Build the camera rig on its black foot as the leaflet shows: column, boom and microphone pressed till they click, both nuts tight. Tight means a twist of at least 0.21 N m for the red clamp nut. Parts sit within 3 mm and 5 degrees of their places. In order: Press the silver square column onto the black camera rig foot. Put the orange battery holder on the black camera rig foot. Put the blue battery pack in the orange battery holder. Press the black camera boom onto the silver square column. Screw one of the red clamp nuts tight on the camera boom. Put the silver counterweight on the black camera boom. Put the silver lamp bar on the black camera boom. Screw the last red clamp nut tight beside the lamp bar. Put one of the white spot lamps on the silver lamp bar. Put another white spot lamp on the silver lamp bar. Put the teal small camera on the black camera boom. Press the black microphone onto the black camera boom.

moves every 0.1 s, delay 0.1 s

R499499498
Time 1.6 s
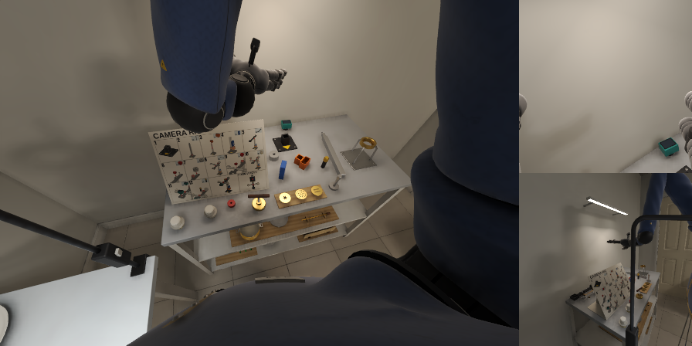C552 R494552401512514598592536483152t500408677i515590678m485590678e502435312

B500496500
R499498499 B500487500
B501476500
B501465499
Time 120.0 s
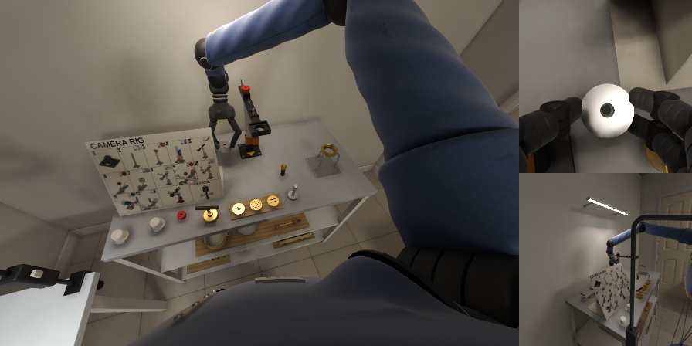C552 R455624402497591458400500509042t500467676i515532678m485532678e548507382

R480450506500516500500e505490497
R483449504500516500500e507488496
R487448503500517500500e510478492
R493447503500517500500e513474490
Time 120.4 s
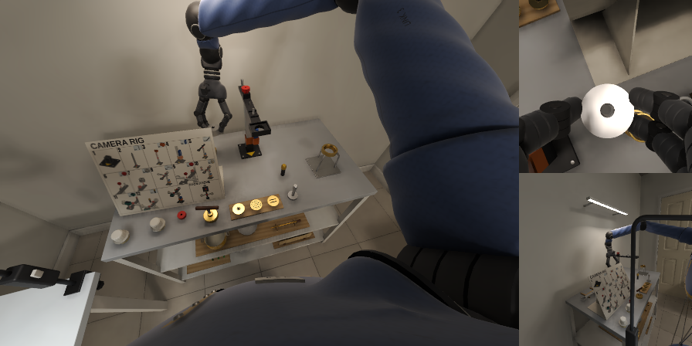C552 R448606404488591460405501530042t500467676i515532678m485532678e552499380

R501448506500516501500e519479491
R510451511499516501500e524486493
R518456518499517500500e526490494
R524460524500517500500e525484491
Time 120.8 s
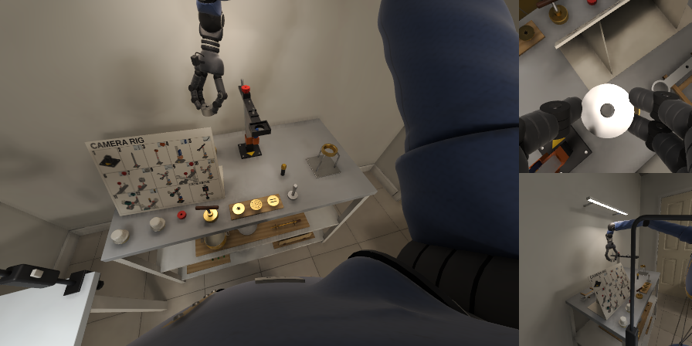C552 R451582410477591465417500556042t500467676i515532678m485532678e563491376

R527466528500516500500e523481489
R529470529500516500500e521487491
R530474530500516500500e522496495
R529479528500514500500e520499496
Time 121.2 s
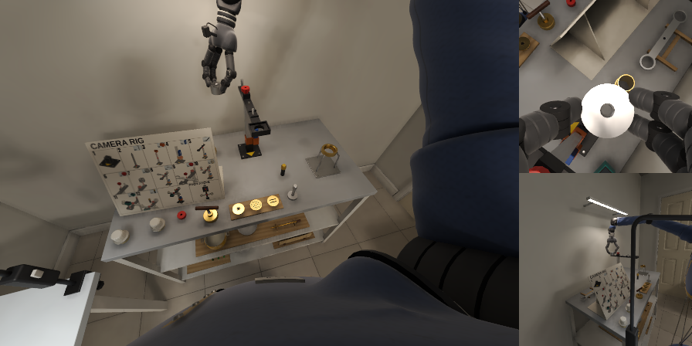C552 R462571422470591471432501573042t500467676i515532678m485532678e574485372

R523485521501511500500
R515491512501507499500
R506494504
R500496500500501500500
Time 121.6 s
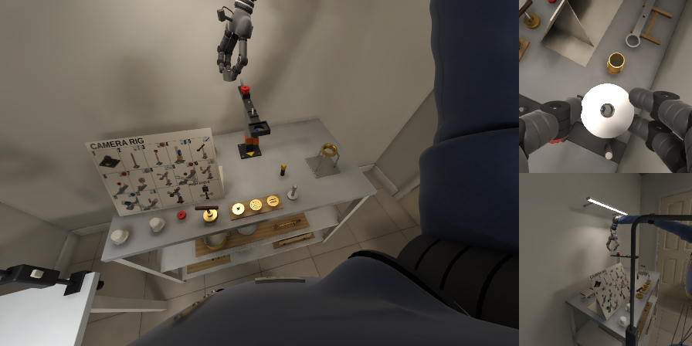C552 R471566430466591476443500582042t500467676i515532678m485532678e579485370

hold
hold
hold
hold
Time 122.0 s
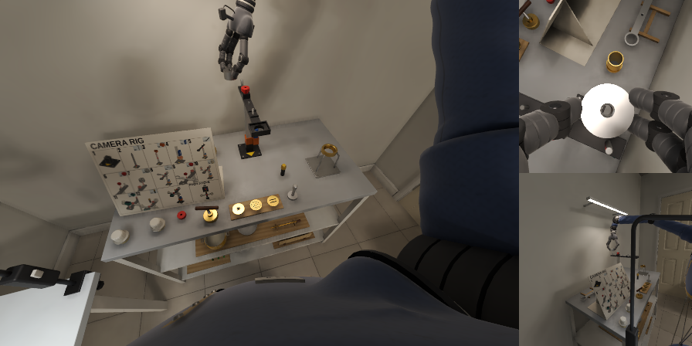C552 R471566430465591476443500582042t500467676i515532678m485532678e580485370

hold
R499498497
hold
hold
hold
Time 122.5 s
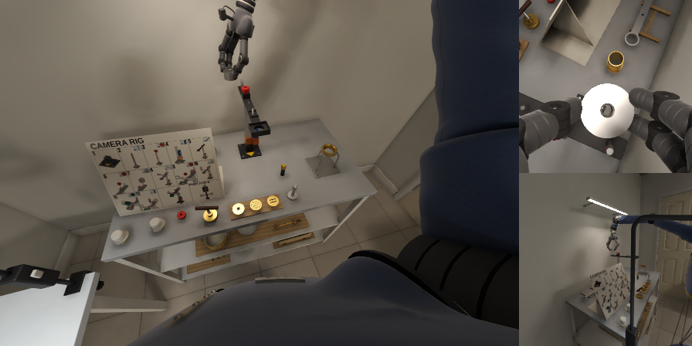C552 R471566430465591476443500582042t500467676i515532678m485532678e580485370

R504498503
R509499508
R514500513501500500500
R517502516
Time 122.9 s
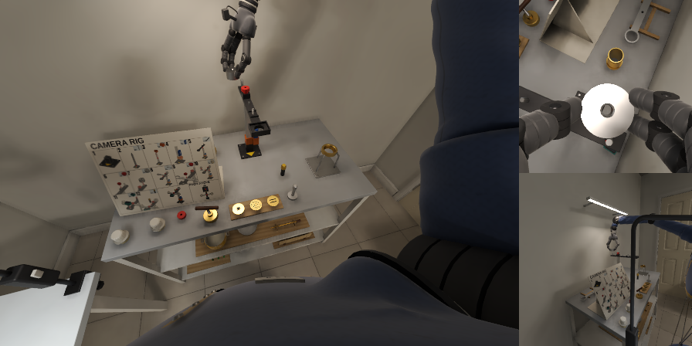C552 R476567435465591476443500582042t500467676i515532678m485532678e581486370

R516505514
R512507510
R506508504
R501507500e499504502
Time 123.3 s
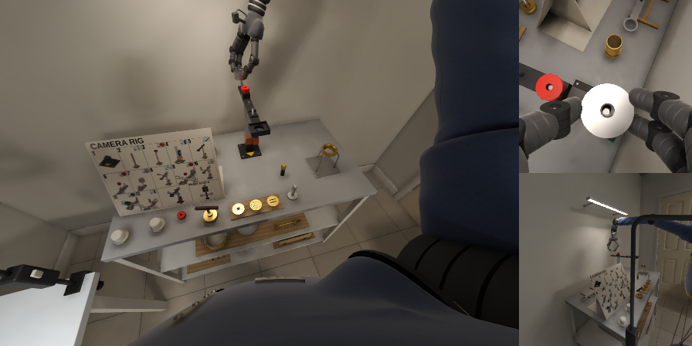C552 R480571439465591476443500582042t500467676i515532678m485532678e581488371

R499505498
R499501498
hold
R500498499
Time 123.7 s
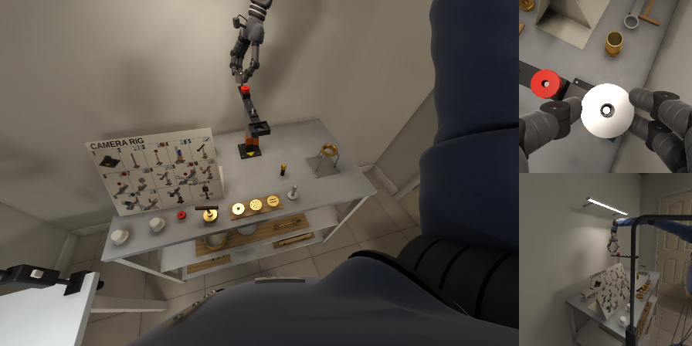C552 R480573439465591476443500582042t500467676i515532678m485532678e582488371

hold
hold
R499498498
R499504498
R499510498
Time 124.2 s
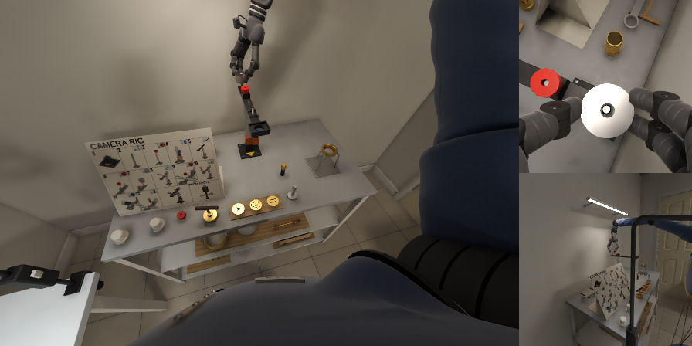C552 R480573439465591476443500582042t500467676i515532678m485532678e582489372

R499514499
R499515499
R499511498
R499504498
